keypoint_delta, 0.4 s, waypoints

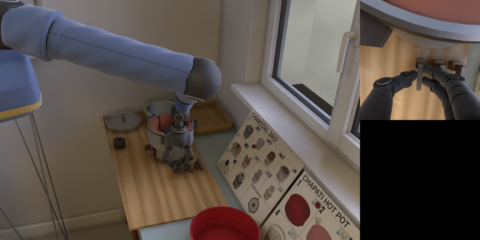R -2 1022 1399, -3 100 6, 96 1 28, 9, tips 0 -17 177, 15 15 178, -15 15 178. Camera 1847, 0 50 87, 100 -1 0

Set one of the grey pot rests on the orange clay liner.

R500489500509501502492501497t500526487i500481491m500481491
